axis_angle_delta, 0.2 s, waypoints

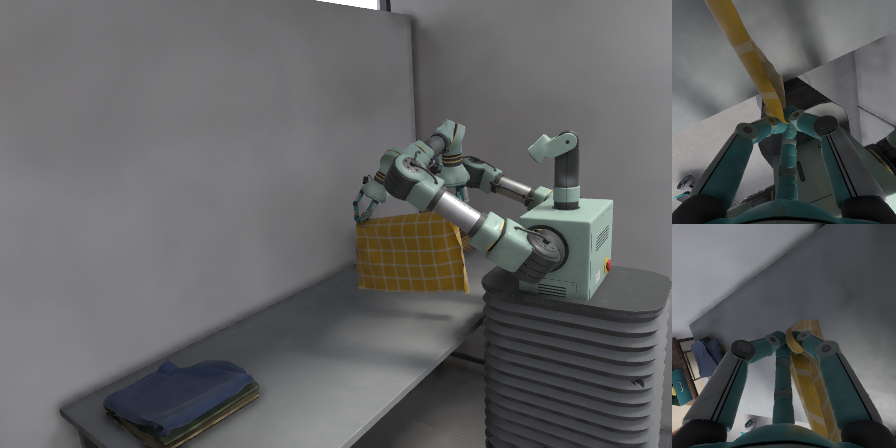R 705 32 1097, 49 28 -83, -68 -47 -56, 0, tips 0 -6 148, 7 8 148, -5 1 148. L 339 17 1148, 3 -18 -98, 12 -98 18, 2, tips 0 8 149, -7 -6 143, -10 3 145. Base. Camera -322 1380 1492, 63 -74 -24, -77 -63 -8

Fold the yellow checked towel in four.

right position: 0.5 -1.1 0.8; rotation: -0.80 -0.58 -0.14 3.6; gripper: 5.7; thumb: 0.0 3.5 -2.9; index: -4.1 -2.7 -4.5; middle: 4.1 -2.1 -4.5
left position: -0.5 -0.5 -2.3; rotation: 0.20 0.71 -0.67 0.7; gripper: 5.3; thumb: 0.0 -3.7 -2.9; index: -2.6 2.5 -3.5; middle: 4.2 1.6 -3.8
base: 0.0 0.0 0.0
